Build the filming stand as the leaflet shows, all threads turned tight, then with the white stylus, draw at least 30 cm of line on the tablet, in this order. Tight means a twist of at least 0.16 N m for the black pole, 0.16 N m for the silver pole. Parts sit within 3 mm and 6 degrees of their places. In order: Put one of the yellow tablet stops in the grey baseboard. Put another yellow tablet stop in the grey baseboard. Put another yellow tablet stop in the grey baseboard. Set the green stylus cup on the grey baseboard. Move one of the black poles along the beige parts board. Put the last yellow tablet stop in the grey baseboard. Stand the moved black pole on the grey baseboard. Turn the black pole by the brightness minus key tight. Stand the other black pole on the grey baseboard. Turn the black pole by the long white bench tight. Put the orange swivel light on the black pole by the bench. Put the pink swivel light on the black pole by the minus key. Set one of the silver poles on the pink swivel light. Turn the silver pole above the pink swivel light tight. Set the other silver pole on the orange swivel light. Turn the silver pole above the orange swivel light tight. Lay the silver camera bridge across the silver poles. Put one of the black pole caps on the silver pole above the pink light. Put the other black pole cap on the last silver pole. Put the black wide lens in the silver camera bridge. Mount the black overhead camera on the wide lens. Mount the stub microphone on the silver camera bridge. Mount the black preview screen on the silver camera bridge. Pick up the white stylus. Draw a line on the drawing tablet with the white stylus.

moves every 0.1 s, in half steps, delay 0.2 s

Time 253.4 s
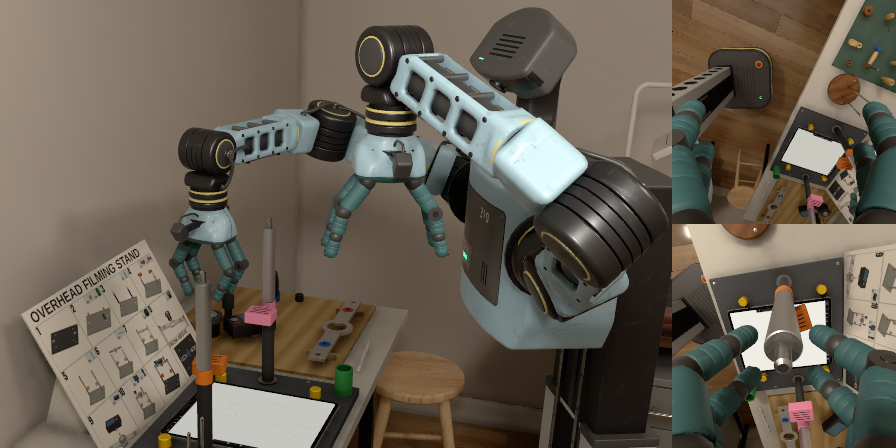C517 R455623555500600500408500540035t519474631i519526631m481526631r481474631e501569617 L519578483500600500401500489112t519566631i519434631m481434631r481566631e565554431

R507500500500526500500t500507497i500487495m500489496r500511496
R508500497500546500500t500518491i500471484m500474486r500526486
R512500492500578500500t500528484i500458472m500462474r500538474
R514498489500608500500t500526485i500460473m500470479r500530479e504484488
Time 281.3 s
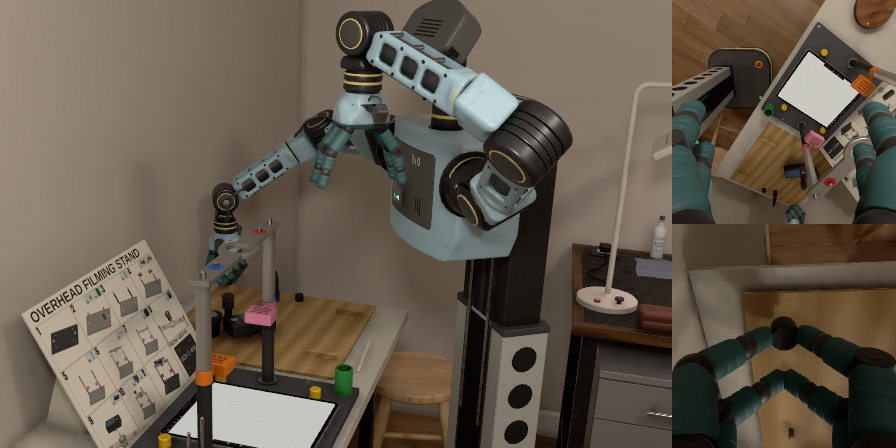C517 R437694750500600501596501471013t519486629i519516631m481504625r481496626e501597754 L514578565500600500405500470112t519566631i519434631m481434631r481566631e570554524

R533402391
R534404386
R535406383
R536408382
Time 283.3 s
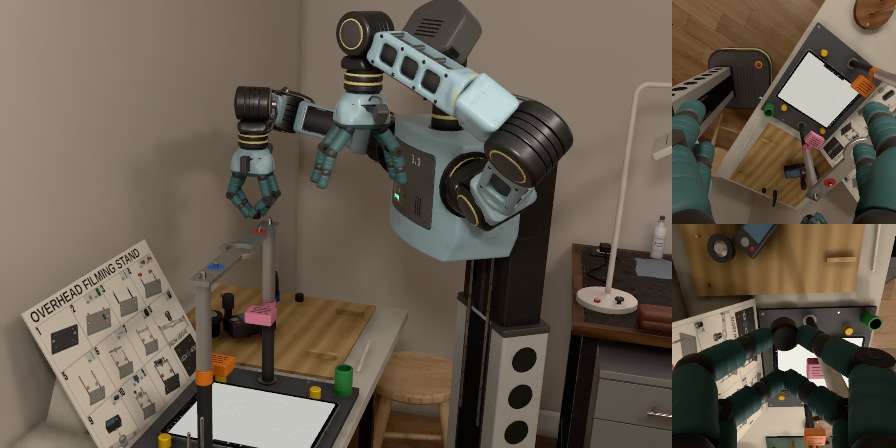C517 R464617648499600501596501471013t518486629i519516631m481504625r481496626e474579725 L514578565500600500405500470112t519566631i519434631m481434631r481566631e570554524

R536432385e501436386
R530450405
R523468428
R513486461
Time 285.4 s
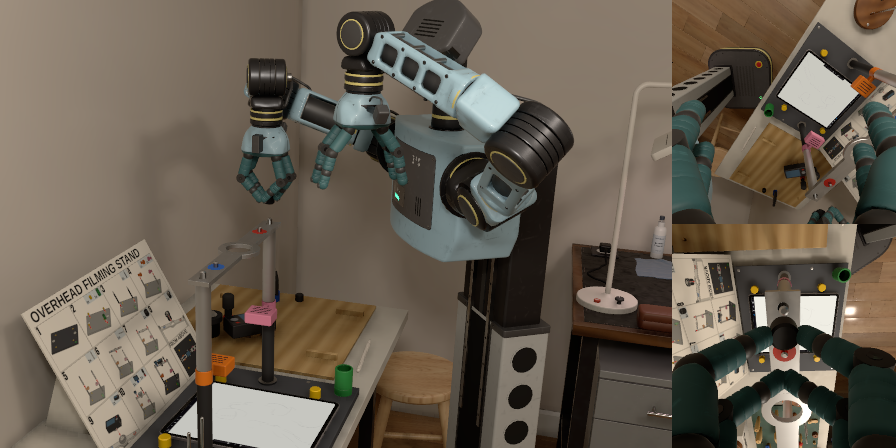C517 R473602620500600500596500471013t519486629i519516630m481504625r481496626e471565694 L514578565500600500405500470112t519566631i519434631m481434631r481566631e570554524

R502530506
R502528503
R503528501
R504528502
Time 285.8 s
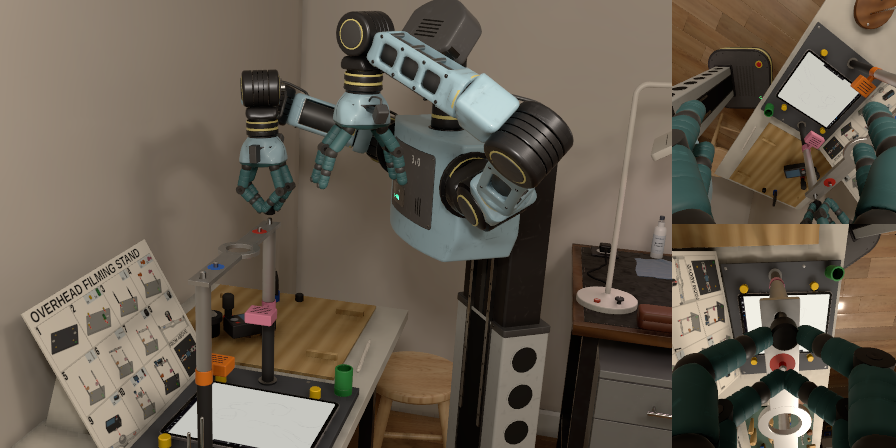C517 R473608621506600496596493472013t518486629i519516630m481504625r481496626e470570698 L514578565500600500405500470112t519566631i519434631m481434631r481566631e570554524

R502530503
R501530502
R501530502
Rt500538472i500449446
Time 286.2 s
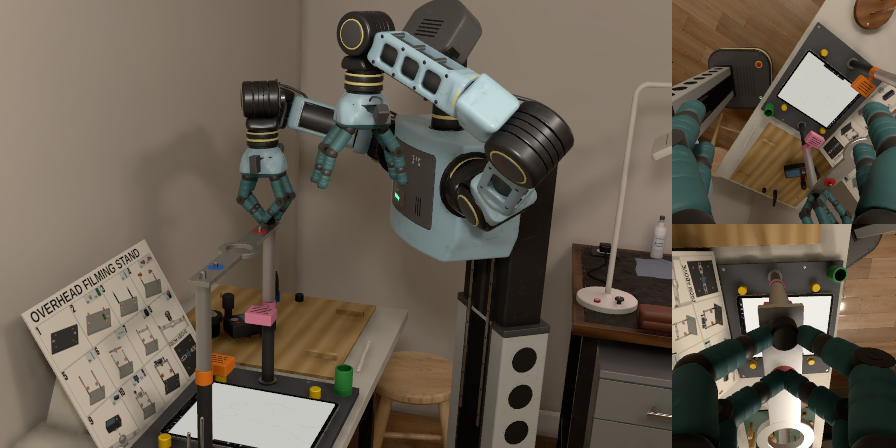C517 R473612621506600496596493472013t518486629i519515630m481504625r481496626e469572699 L514578565500600500405500470112t519566631i519434631m481434631r481566631e570554524

R500520500
R500510500
R500500500
R503494501
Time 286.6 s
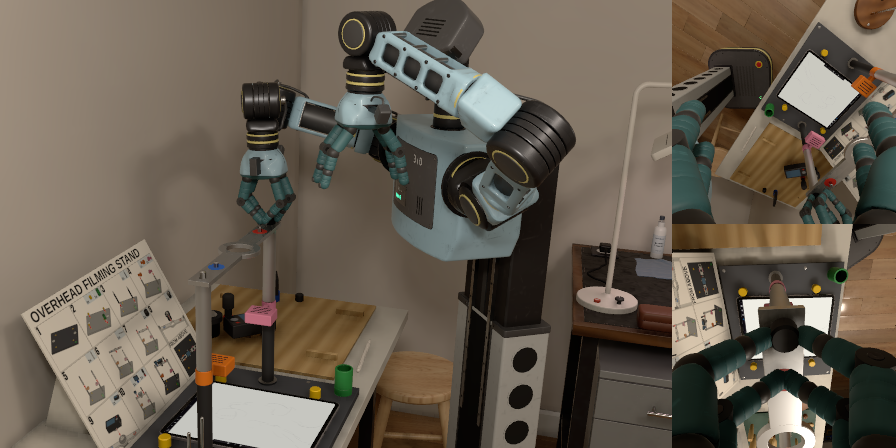C517 R473613622506600497596494472013t518486628i519516630m481504625r481496626e469572698 L514578565500600500405500470112t519566631i519434631m481434631r481566631e570554524

R503494501
R503494501
hold
hold
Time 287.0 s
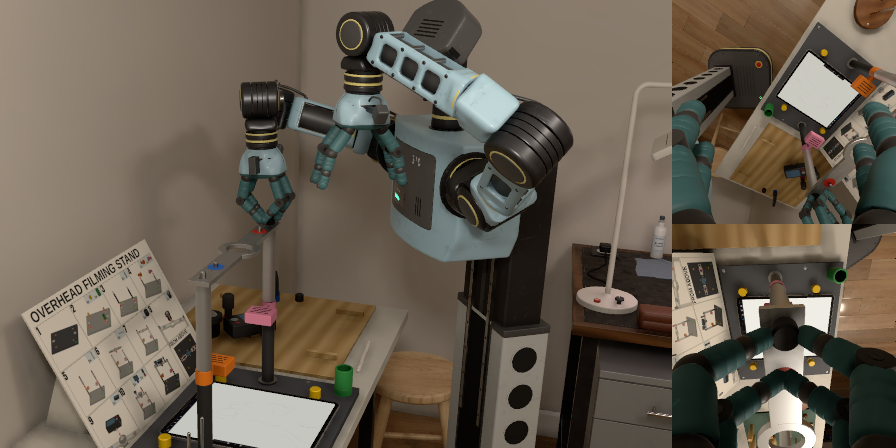C517 R473613621506600496596493472013t518487628i519516630m481504625r481496626e469572699 L514578565500600500405500470112t519566631i519434631m481434631r481566631e570554524

R503494501t500521489i500465479m500475482r500525482
Rt500501500i500500499m500499500r500499500
R503492501t500498500i500502500m500502500r500498500
R503490501t500496500i500504500m500504500r500496500
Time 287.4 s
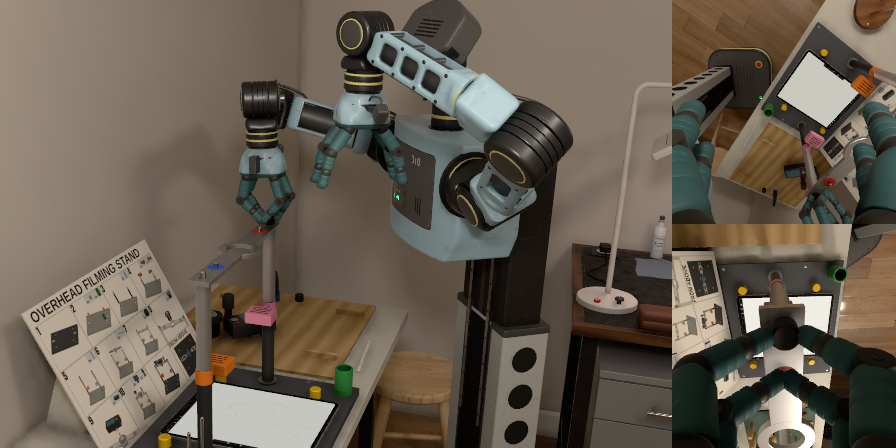C517 R473612621506600496596493472014t518486628i519516630m481505626r481495626e469572699 L514578565500600500405500470112t519566631i519434631m481434631r481566631e570554524

R502478506500498500500t500490501i500509500m500513502r500487502
R500468514t500487501i500509500m500516503r500484503
R493470540500494500500t500491502m500516504r500484504
R485482569500490500500m500512503r500489503
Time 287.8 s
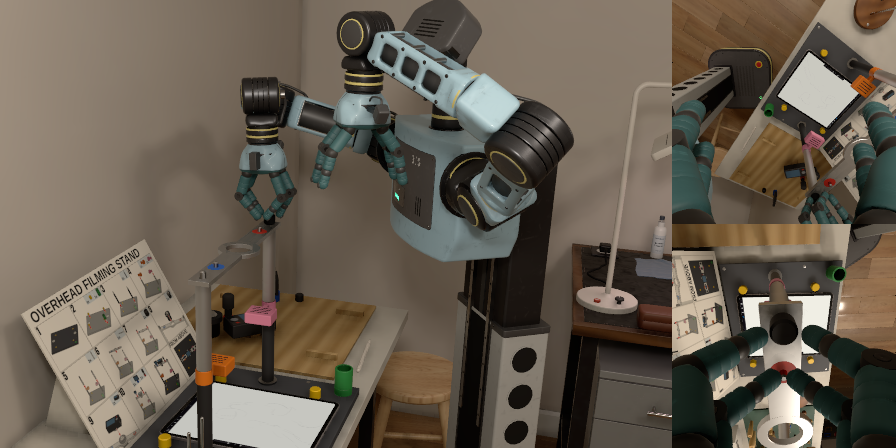C517 R473611621506600496596493472024t518481629i519521631m481510627r481490627e470571699 L514578565500600500405500470112t519566631i519434631m481434631r481566631e570554524

R482508602501482502500r500493502
R483530622501476502500m500504501
R487548632501470502500
R491560634503466501500m500502500r500498500
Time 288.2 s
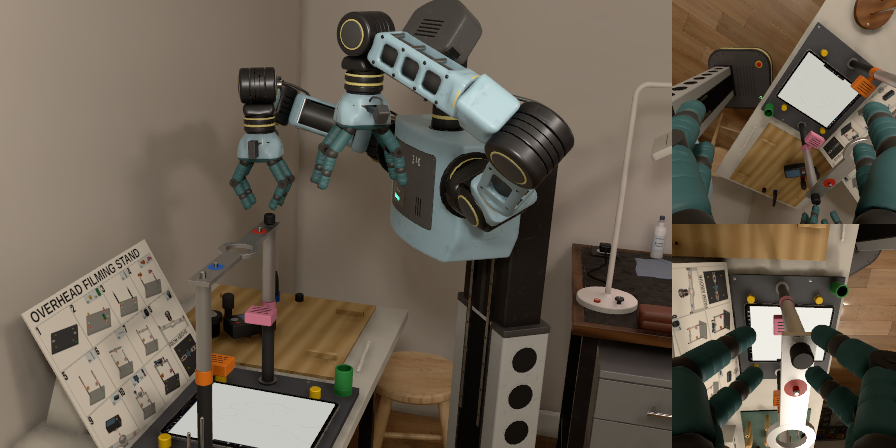C517 R470608634505600496598494479040t518472631i519528631m481526631r481474631e471571708 L514578565500600501405500470112t519566631i519434631m481434631r481566631e570554524

R496568631503464501500
R496574628504462502500m500501500r500499500
R497578625504462502500
R495580622502462503500
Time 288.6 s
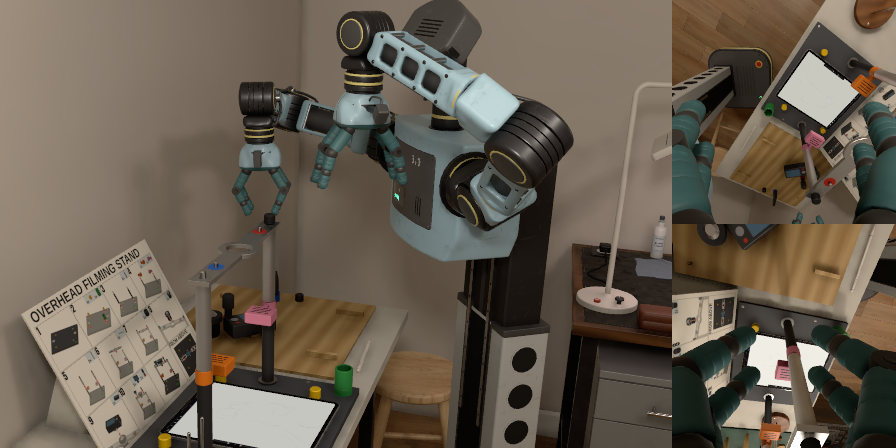C517 R468619657505600497600495499040t518472631i519528631m481528631r481472631e477579729 L514578565500600500405500470112t519566631i519434631m481434631r481566631e570554524

R495582619501464502500
R495584619501464502500
R500584619501464502500
R504584618502464503500
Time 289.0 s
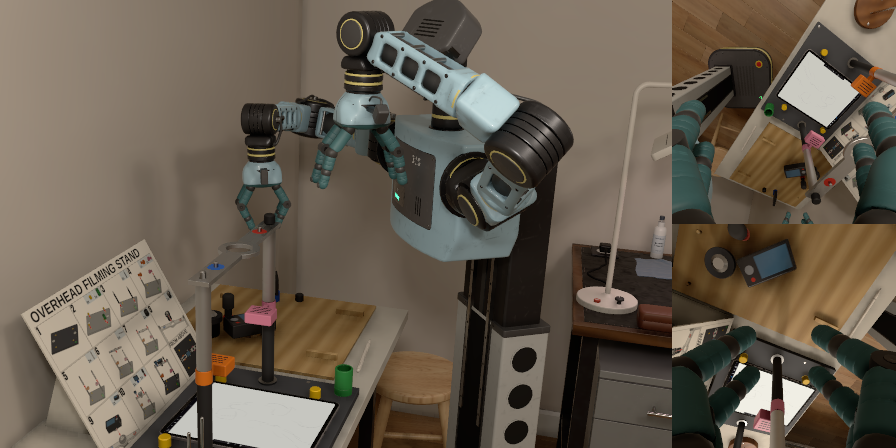C517 R467633678504600498598496521040t518472631i519528631m481528631r481472631e491587748 L514578565500600500405500470112t519566631i519434631m481434631r481566631e570554524

R513584617502462503500
R522584616502462503500
R530584614502462503500e610496534 Le498498501
R535584611502464503500
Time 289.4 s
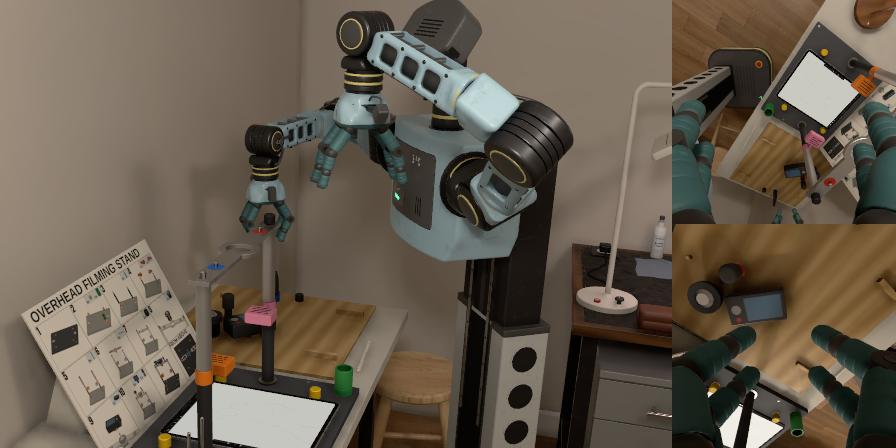C517 R468648699503600499591497542040t518472631i519528631m481528631r481472631e510589759 L514578565500600500405500470112t519566631i519434631m481434631r481566631e570554524

R543586605499464503500
R552588600499464503500
R561592592499464503500
R567596583502464503500e564482500
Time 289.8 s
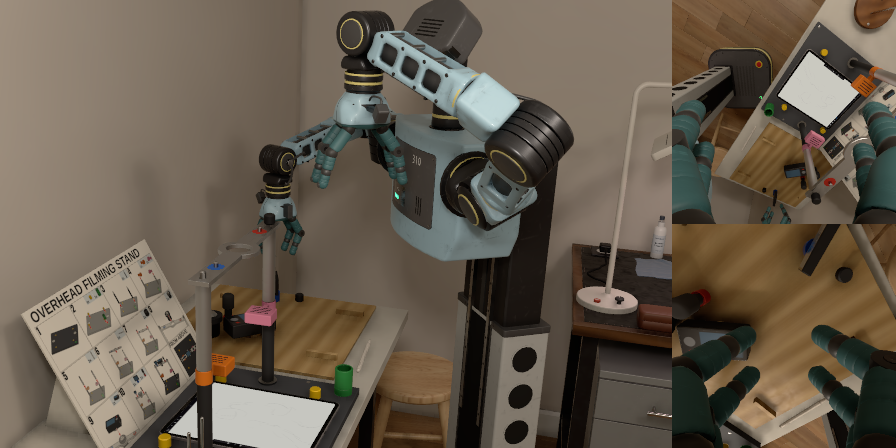C517 R475663718502600499579499561040t518472631i519528631m481528631r481472631e529587764 L514578565500600500405500470112t519566631i519434631m481434631r481566631e570554524

R570598569502468503500
R566596555499472503500
R550582537498480501500
R531564523500488500500
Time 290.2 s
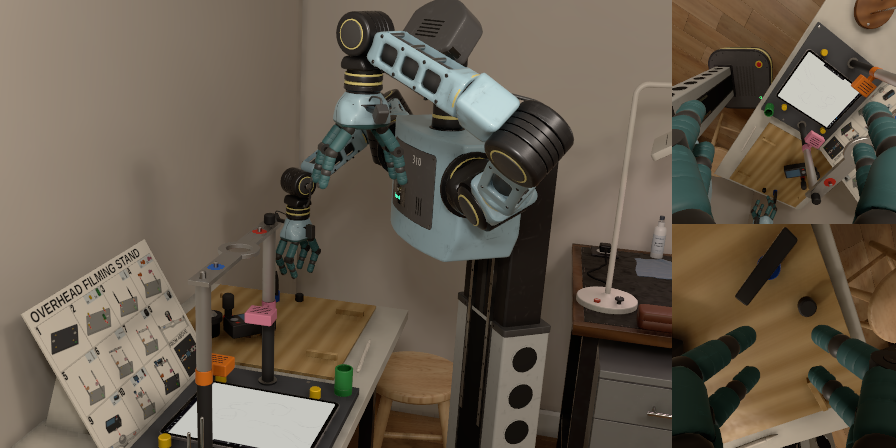C517 R486681732501600500565500576040t518472631i519528631m481528631r481472631e540584764 L514578565500600500405500470112t519566631i519434631m481434631r481566631e569554524

R514538510
hold
hold
hold
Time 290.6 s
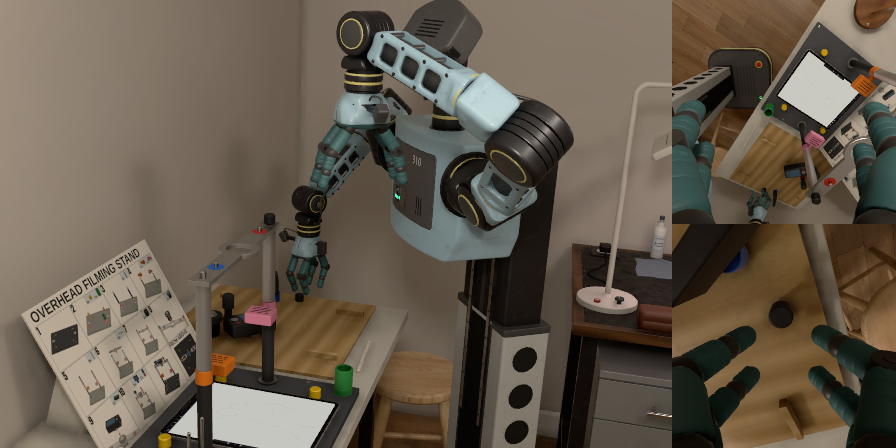C517 R491691736501600499559500581040t518472631i519528631m481528631r481472631e539584764 L514578565500600500405500470112t519566631i519434631m481434631r481566631e570554524

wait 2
R501500497
hold
R501500497
hold
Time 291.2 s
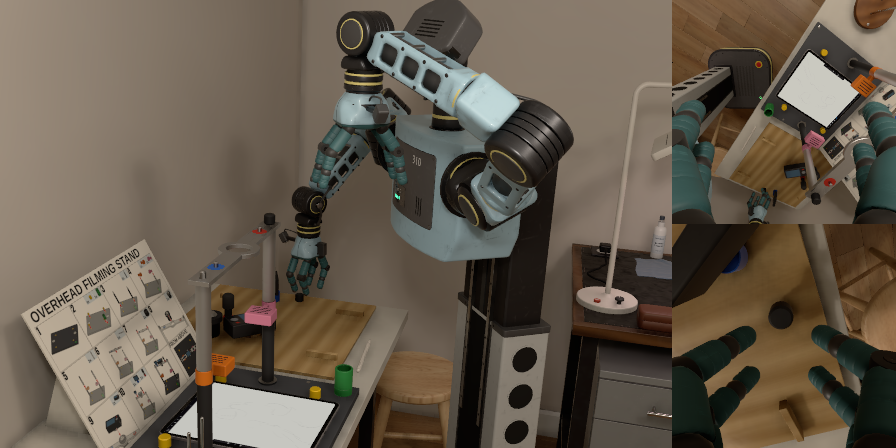C517 R491692735501600500559500581040t518472631i519528631m481528631r481472631e538584764 L514578565500600500405500470112t519566631i519434631m481434631r481566631e570554524

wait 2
R498516501501500502500
R494530502
R495536503
R497528502
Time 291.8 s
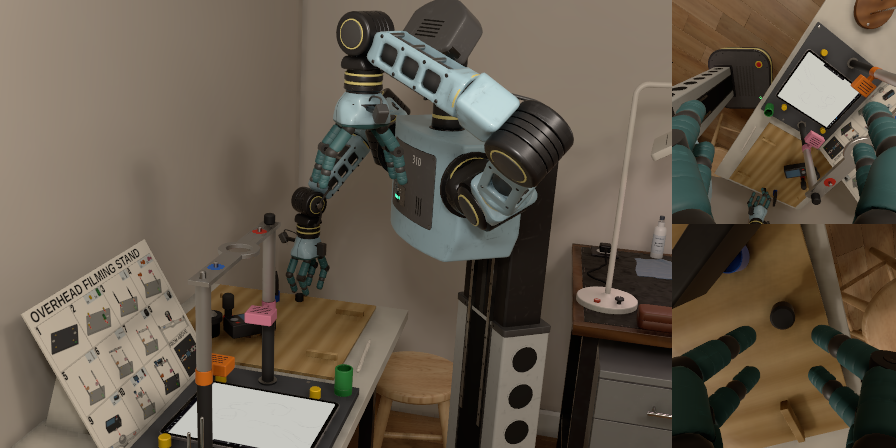C517 R491692735500600500559500581040t518472631i519528631m481528631r481472631e538584764 L514578565500600500405500470112t519566631i519434631m481434631r481566631e570554524

R500516500
hold
hold
R503500501
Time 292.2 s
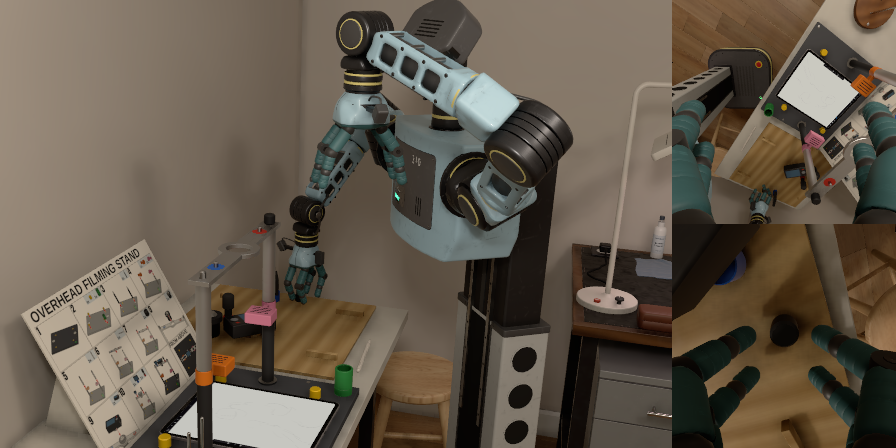C517 R490698736500600500559500581040t518472631i519528631m481528631r481472631e533586764 L514578565500600500405500470112t519566631i519434631m481434631r481566631e570554524

hold
Rt500506500i500495500m500495500r500506500
Rt500512500i500489500m500489500r500512500
R502500499i500489500m500489500r500512500
Rt500510500i500489500m500489500r500511500
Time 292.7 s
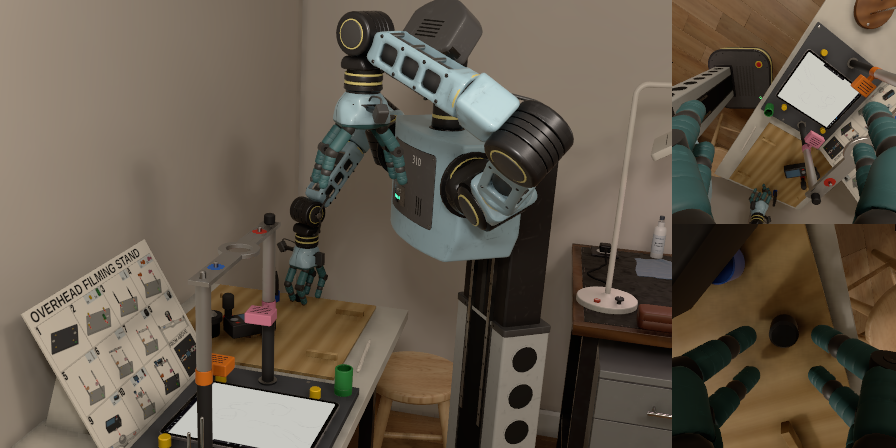C517 R490698736500600500559500581038t518473631i519527631m481527631r481473631e532586764 L514578565500600500405500470112t519566631i519434631m481434631r481566631e570554524

Rt500511496i500484494m500484494r500517493
Rt500525487i500463478m500464478r500536477
Rt501536474i500450455m500454457r500546456
Ri500452457m500463465r500537465
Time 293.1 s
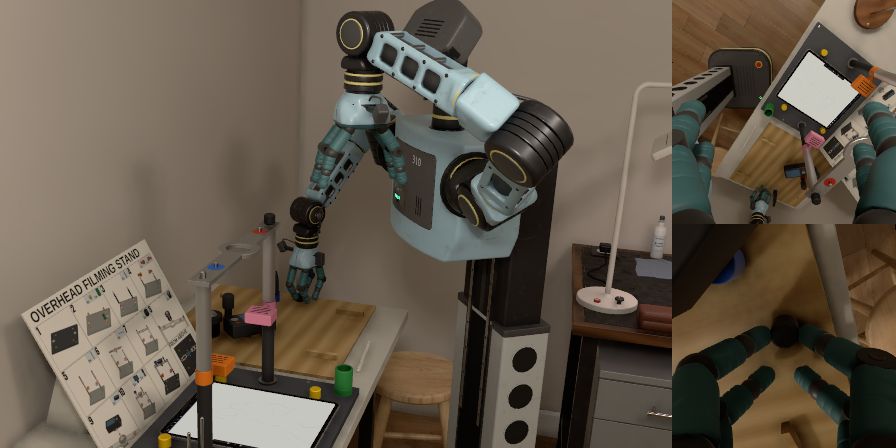C517 R490698736500600500559500581017t518484631i519518631m481514630r481487630e532586764 L514578565500600500405500470112t519566631i519434631m481434631r481566631e570554524

R502498499t500534477i500451457m500464467r500536467
R498482494i500450456
R494464483500496500500i500450454m500463465r500537465e520496502
R483440459500488500500i500450455e517496501
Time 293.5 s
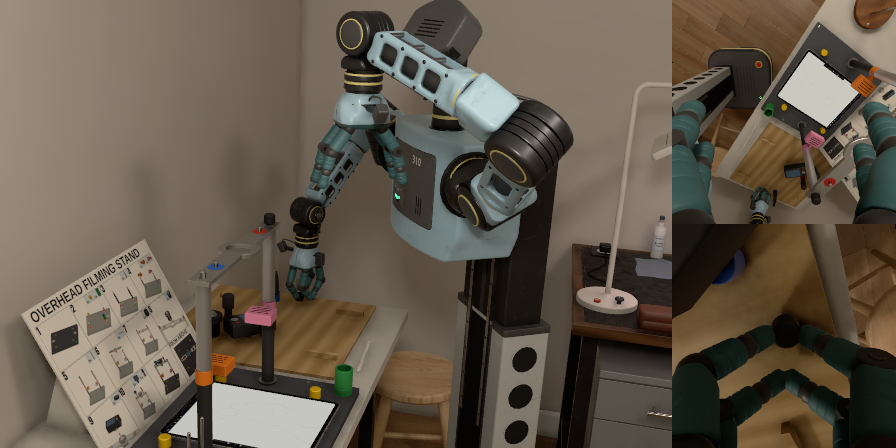C517 R490698736500600500559500581014t519487629i519517631m481505626r481496626e532586764 L514578565500600500405500470112t519566631i519434631m481434631r481566631e570554524

R471424433500478500500e503500501
R460414414500466500500e481504500
R450408404500458500500e464514499
R447406399500450500500
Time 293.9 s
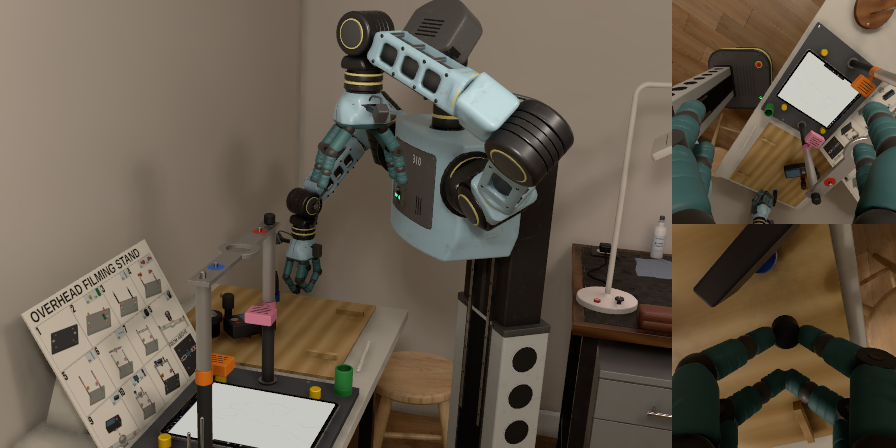C517 R488691731500600500556500583014t518487629i519517631m481505626r481496626e535586764 L514577565500600500405500470112t519566631i519434631m481434631r481566631e570554524

R449408395500446500500
R456408390500444500500m500463466r500536466
R461410387500444500500
R465408385500442500500
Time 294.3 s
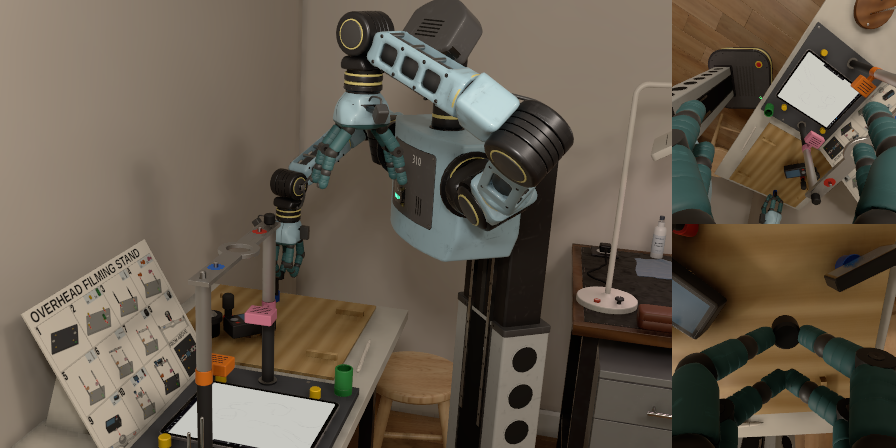C517 R478673713500600500529500596014t518487629i519517631m481505626r481496626e526588764 L514578565500600500405500470112t519566631i519434631m481434631r481566631e570554524

R469408385500442500500
R473406384499442498500t500532479
R476406385499442498500
R476406385499442498500
